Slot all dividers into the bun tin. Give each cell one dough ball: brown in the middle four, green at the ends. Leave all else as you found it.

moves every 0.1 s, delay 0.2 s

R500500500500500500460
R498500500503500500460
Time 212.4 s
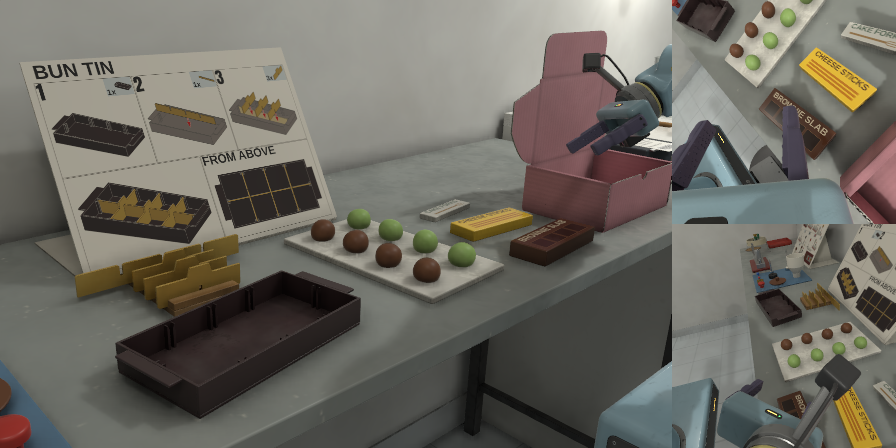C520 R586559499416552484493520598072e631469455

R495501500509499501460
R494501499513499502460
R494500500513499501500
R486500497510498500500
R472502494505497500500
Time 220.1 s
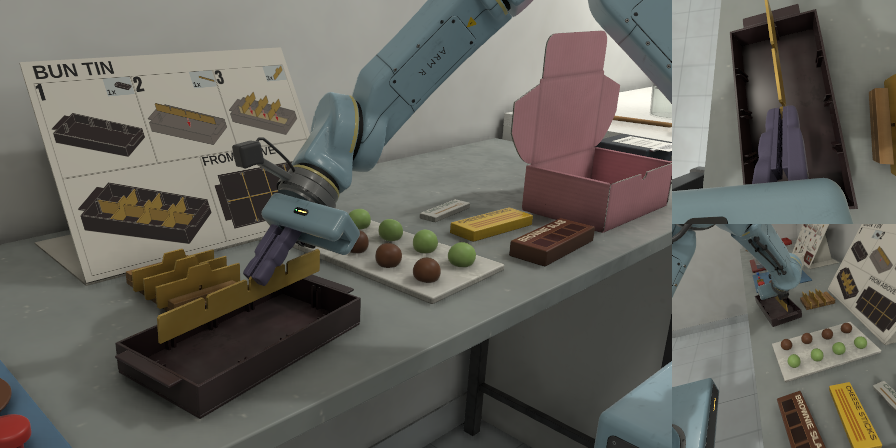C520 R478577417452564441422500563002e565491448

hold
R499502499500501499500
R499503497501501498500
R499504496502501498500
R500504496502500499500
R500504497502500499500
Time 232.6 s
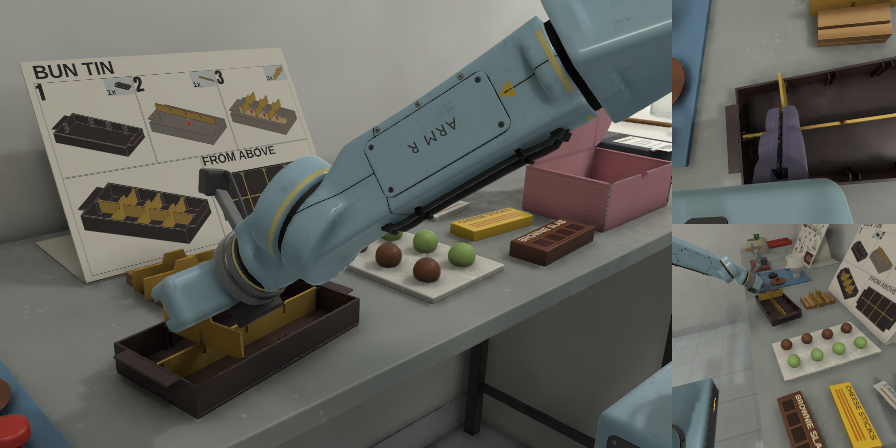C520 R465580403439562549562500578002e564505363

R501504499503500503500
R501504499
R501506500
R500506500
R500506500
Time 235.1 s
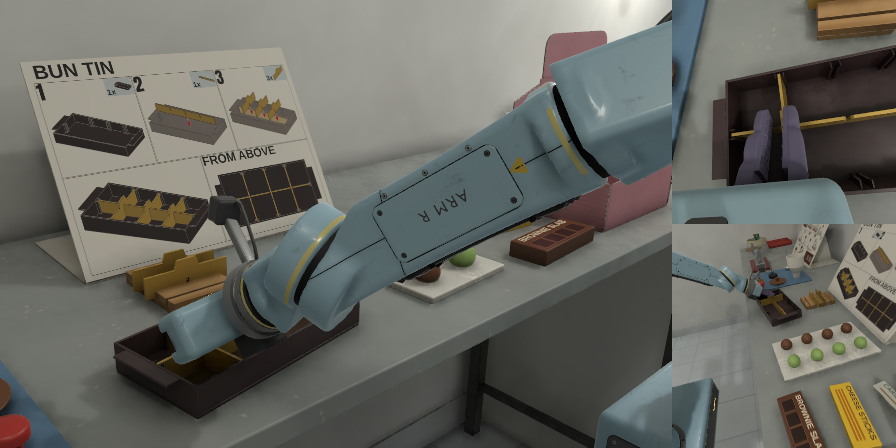C520 R465585402436556552563500578012e564514355

R498480509499493499500
R496484513499489498500
R494490518499485498500
R492494521499482498509
R492496522499481497500
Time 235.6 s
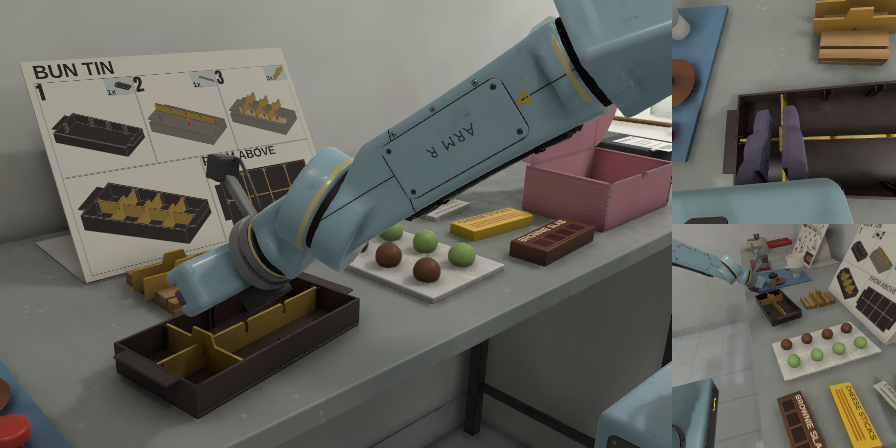C520 R463575408429558540549500587012e565503364

R493497522499481497500
R493498522499481498500
R493498522499480499500
R492498522499480499500
R493498523499480499500
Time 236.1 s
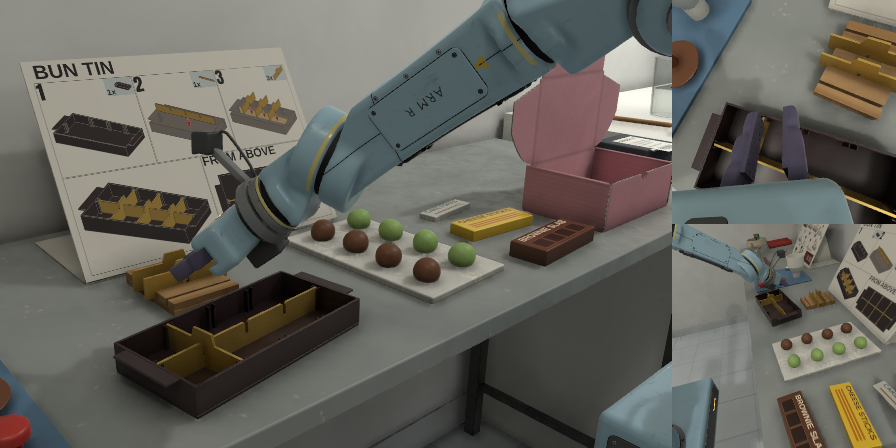C520 R459574420422561512515500599021e559499379

R493498522500480500500
R493499522500480501500
R493500522499481500500
R493500523499481500500
R493500523499480501500e485512538
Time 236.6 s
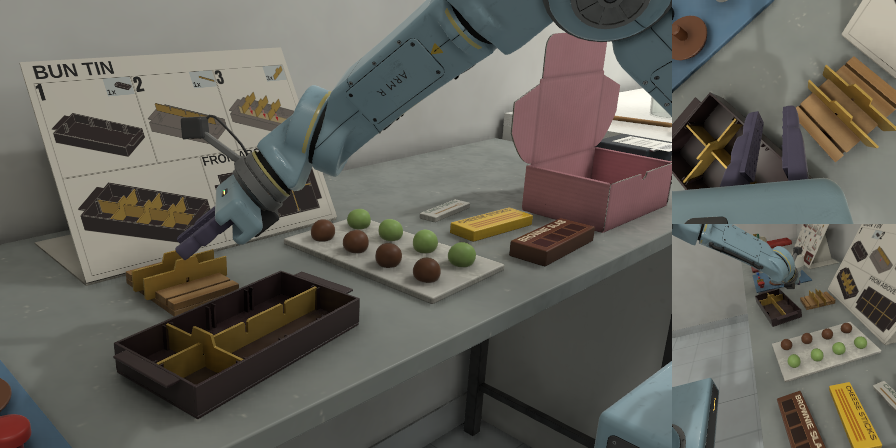C520 R456573431422562486481500598021e553498396

R493501523499480502500
R494502522499481502500
R495502521499482502500
R495503519499484502500
R496506515498488502500
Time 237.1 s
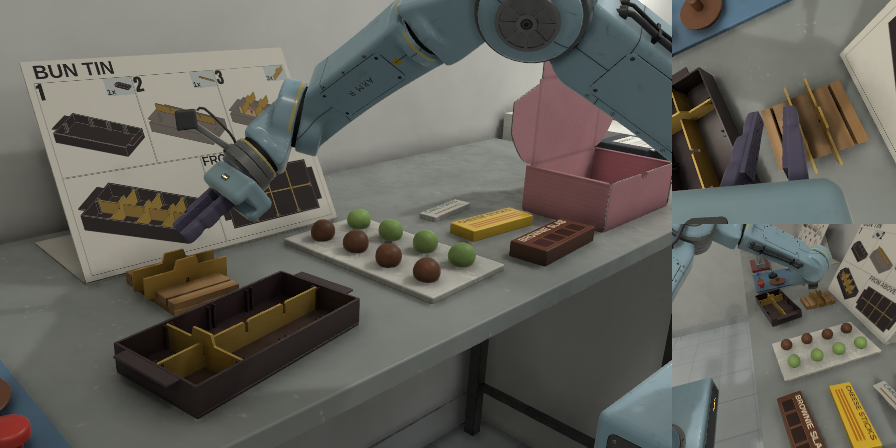C520 R452573443431559458448500585021e545505418

R498507509499492501500
R499505505499496501500
hold
R500501501500500500500
hold
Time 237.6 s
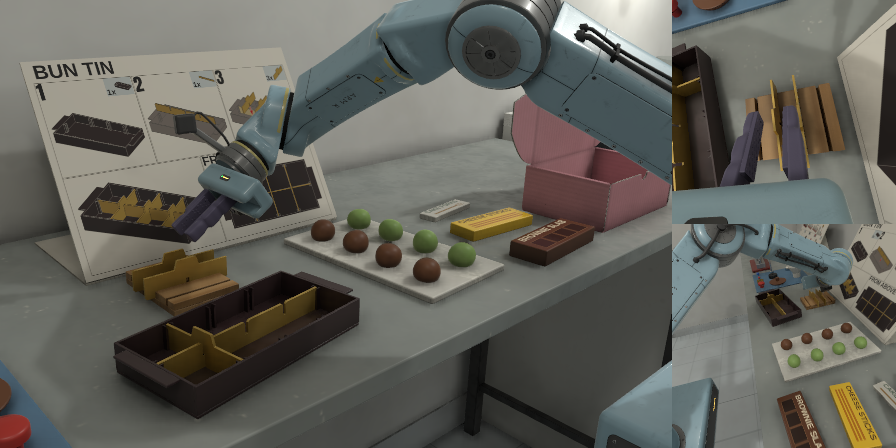C520 R451576449438557446434500575021e542513431

hold
R499503495500500500493
R499507491500499500500
R499511489
R500514490
R501514492
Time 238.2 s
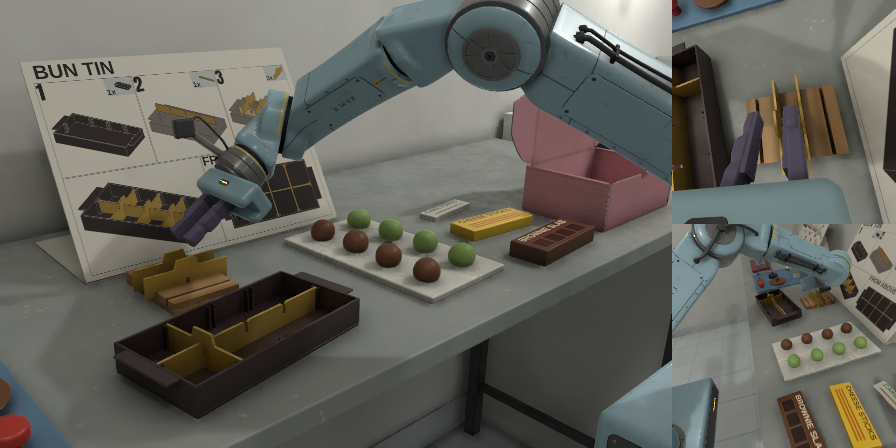C520 R451578447439557446434500575021e541514430

R501512496
R501508499
R501505500
hold
hold
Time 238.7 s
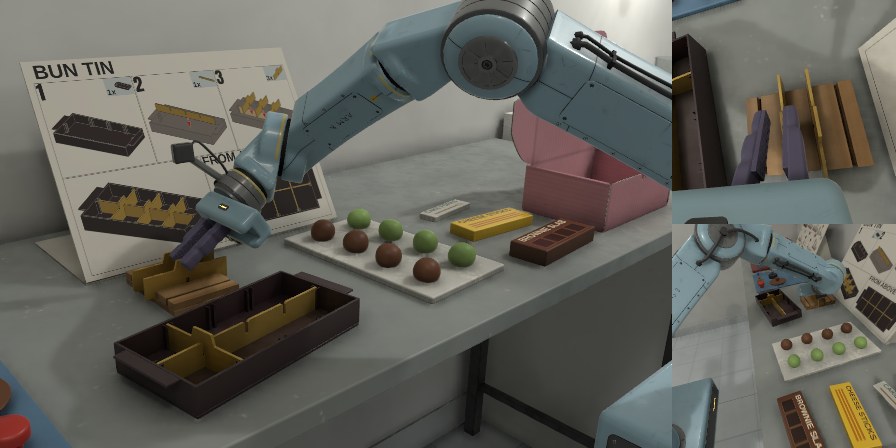C520 R451584444439557446433500575014e540515429

R500500500499500500486
hold
hold
hold
hold
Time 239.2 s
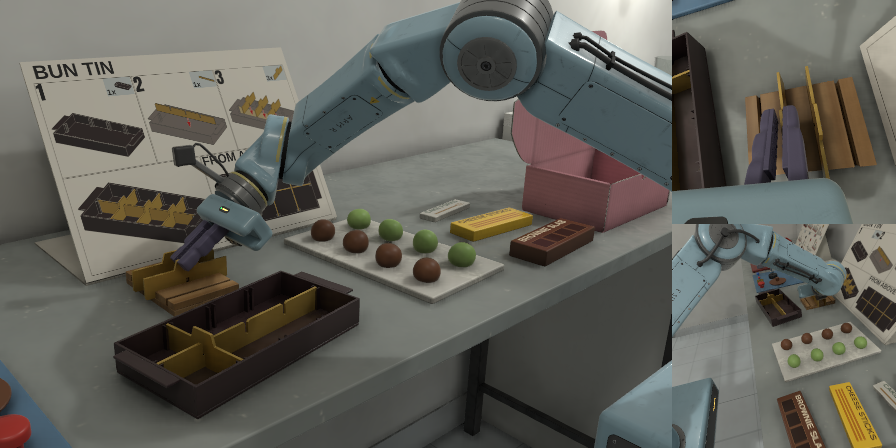C520 R451585444439557445434500575003e540516429

hold
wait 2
R500497500
R500494500501500500500
R500488500e502496495
R500481499
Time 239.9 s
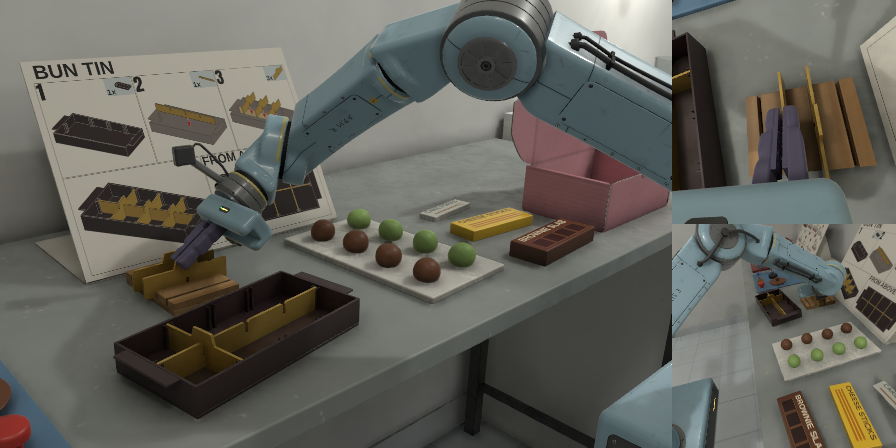C520 R451584444439557445433500575002e540515429

R500476499500501500500
R501474498500503500500
R503480495501506499500
R506486491501510499500
R507493488501515498500
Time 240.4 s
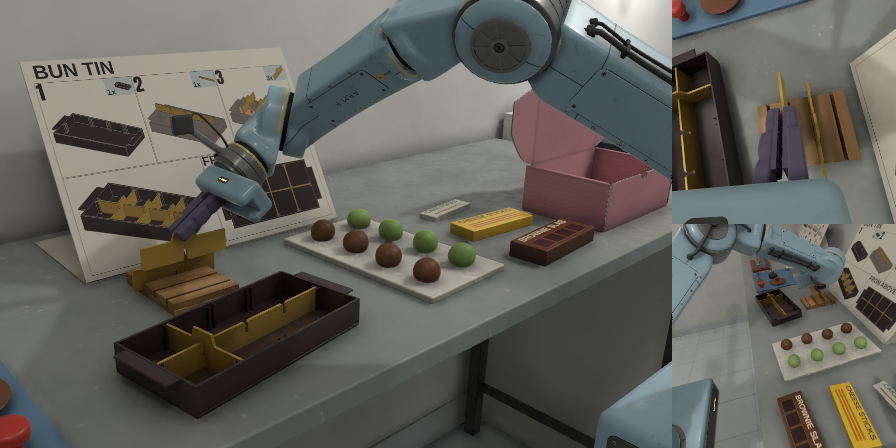C520 R451574443438557447435500576002e543510426

R509496487501518498500
R510498486502519498500
R511499486502520498500e514485462
R511499485501520498500e514488461
R510500485500519499500
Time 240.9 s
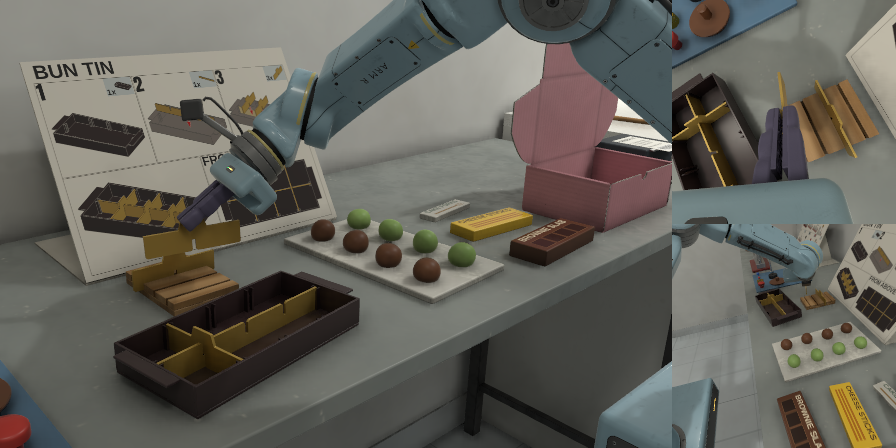C520 R456570437426561470462500592002e552498407

R510500486500519499500
R511500485501520499500
R511500485501520500500
R511501485501520500500
R511502485500520501500
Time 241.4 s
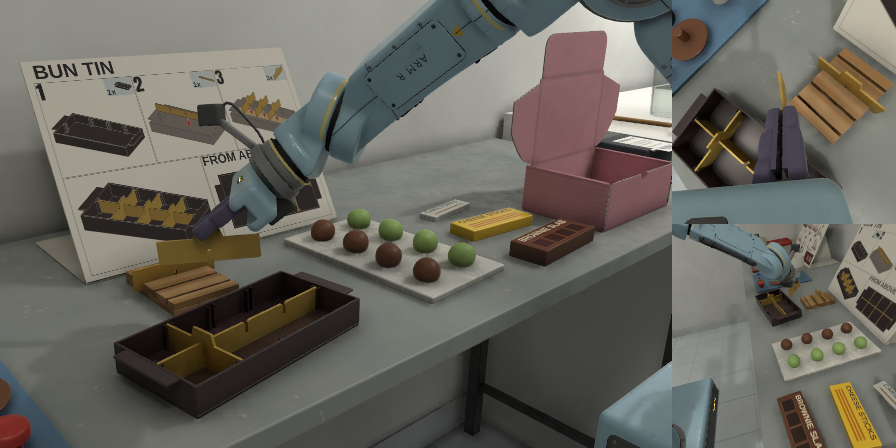C520 R461569429422562495494500600002e558494392

R511501486501519501500
R511501486501519502500
R511502486501519502500
R511503485502519502500
R511503486502519502500
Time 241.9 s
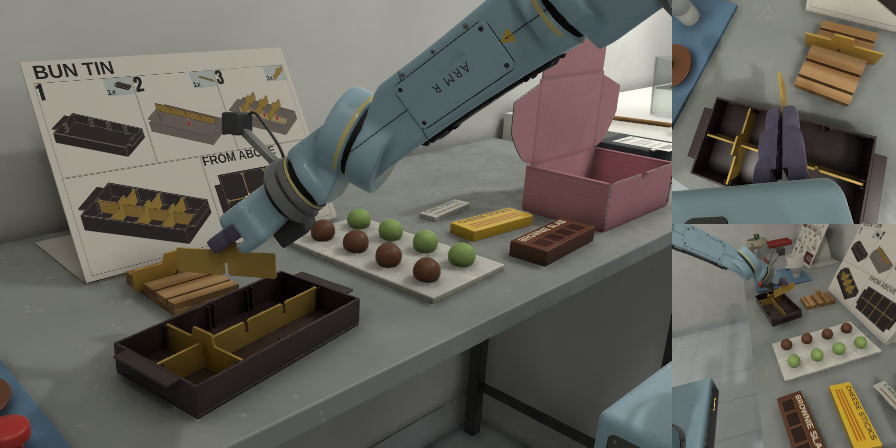C520 R468570421425560527534500594002e567496371

R509505487502516502500
R507507490501513502500
R505508493501509502500
R503507496501505501500
R501505498
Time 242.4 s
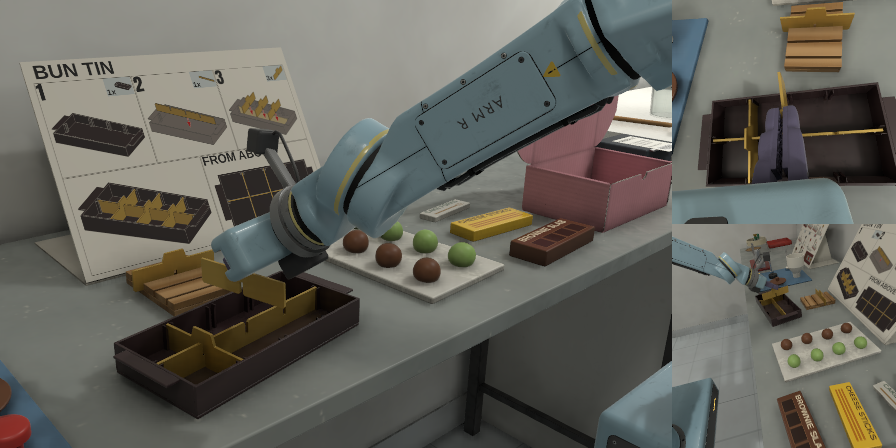C520 R474573414434557549560500580002e571502359

hold
hold
hold
R500501501
R500503501498500497500
R499505501496500495500
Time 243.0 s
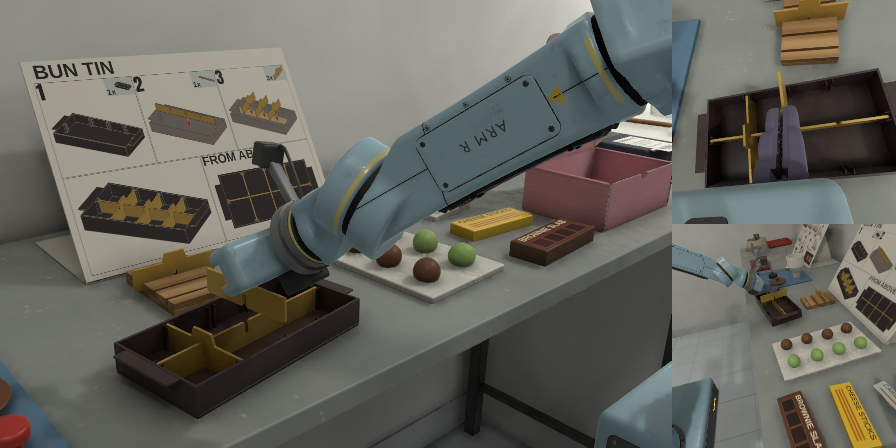C520 R474575413435556551562500578002e570503358

R499505501494501494500
R499506499
R500505500
R500506499
R499504501
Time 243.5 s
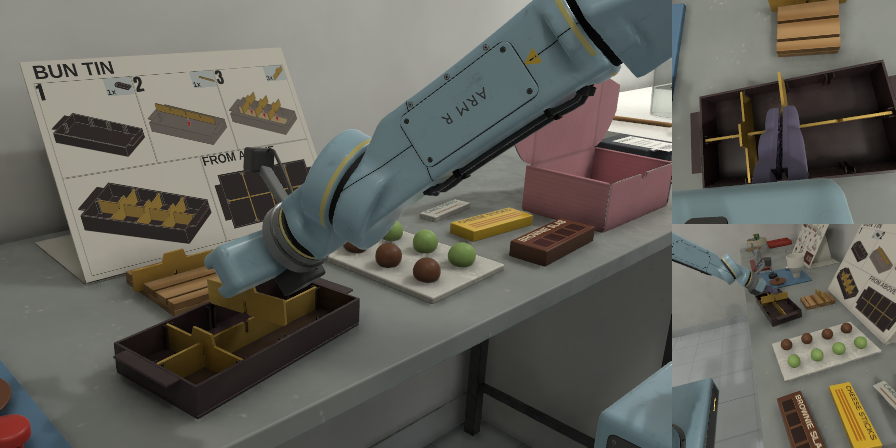C520 R474577414440564548563500578002e568497367

R498502502
R498502502
R499504501501500502500
R500505500503500504500
R501505499504500504500
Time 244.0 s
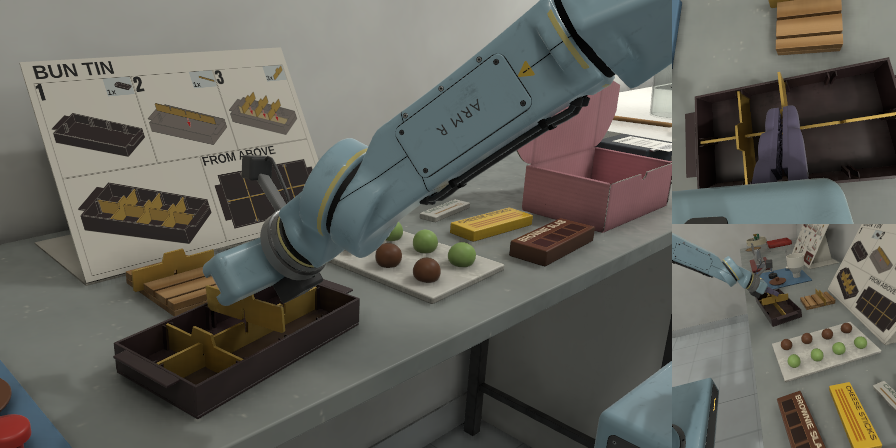C520 R473579414440564548563500578002e567499367

R502504499504500504500
R502504499503500504500
R501505499
R500505500
R500505500
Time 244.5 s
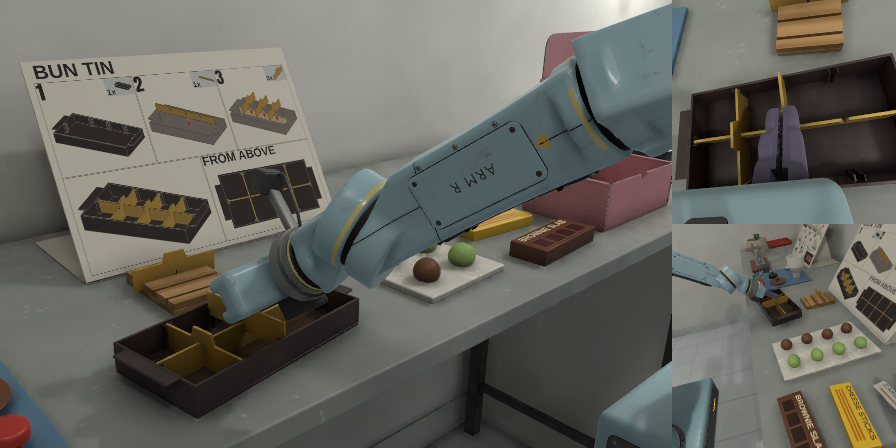C520 R474582414436556552563500578002e568511353

R500505500
R500506500
R500506500
R500505500
R500504500
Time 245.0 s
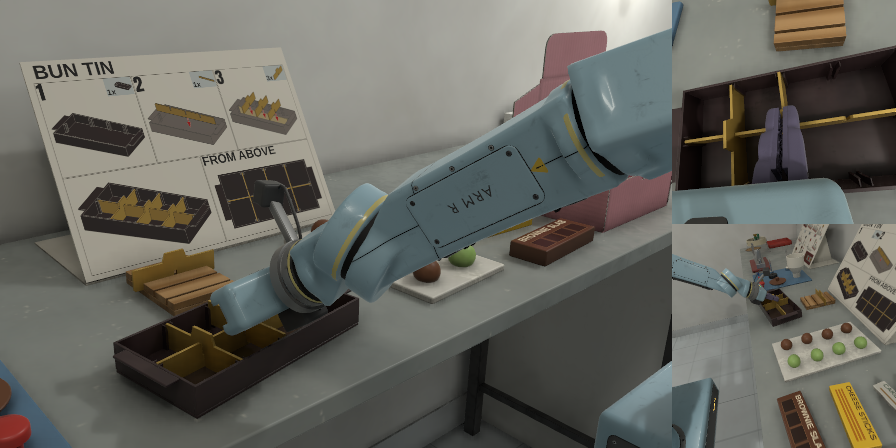C520 R474585414436556552563500578002e567513352

hold
hold
R500500500
hold
hold
hold
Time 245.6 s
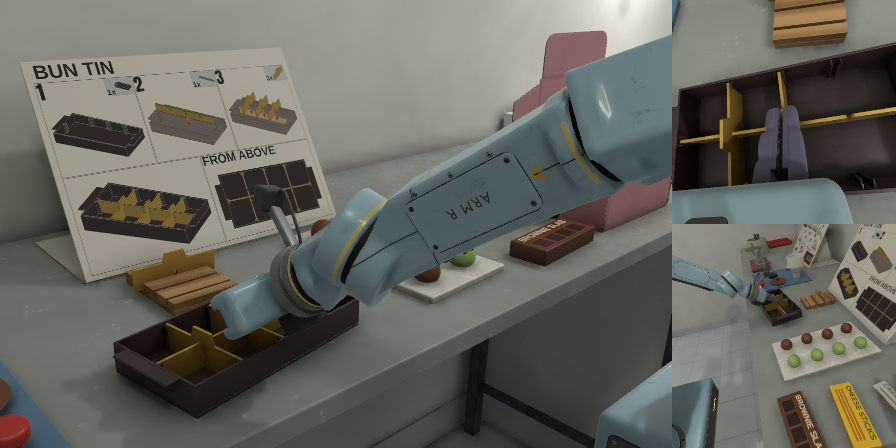C520 R474586414436556552563500578002e567514352

R500500500500500500510
R500500500500500500506
hold
hold
hold
